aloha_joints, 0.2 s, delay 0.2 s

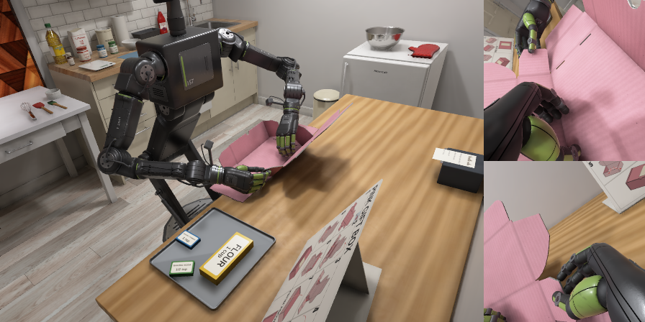R joints 6 41 -25 104 79 -14 40, 501 -137 901, 26 93 -25, 96 -26 2, 6, tips 16 36 124, 21 66 125, 4 48 126, -13 51 122, -28 53 109. L joints 53 42 -67 105 70 -54 -30, 459 77 862, 21 1 -98, -15 99 -2, 47, tips 14 -16 125, 21 -77 125, 4 -78 125, -12 -78 121, -27 -80 109. Torso joints 434. Base. Camera 1023 -828 1519, -56 62 -55, 78 63 -7
[0.920, 0.728, -1.175, 1.836, 1.224, -0.944, -0.532, 0.49, 0.014, -0.016, 0.125, 0.021, -0.077, 0.125, 0.004, -0.078, 0.125, -0.012, -0.078, 0.121, -0.027, -0.080, 0.109, 0.100, 0.711, -0.433, 1.809, 1.378, -0.246, 0.695, 0.07, 0.016, 0.036, 0.124, 0.021, 0.066, 0.125, 0.004, 0.048, 0.126, -0.013, 0.051, 0.122, -0.028, 0.053, 0.109, 0.434, 0.000, 0.000, 0.000]

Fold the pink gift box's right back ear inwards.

[0.970, 0.637, -1.168, 1.658, 1.324, -0.966, -0.687, 0.48, 0.014, -0.016, 0.124, 0.021, -0.078, 0.125, 0.004, -0.078, 0.125, -0.013, -0.079, 0.121, -0.027, -0.080, 0.109, 0.161, 0.678, -0.431, 1.733, 1.360, -0.259, 0.712, 0.06, 0.015, 0.036, 0.124, 0.021, 0.066, 0.125, 0.004, 0.047, 0.125, -0.013, 0.051, 0.122, -0.027, 0.053, 0.109, 0.434, 0.000, 0.000, 0.000]
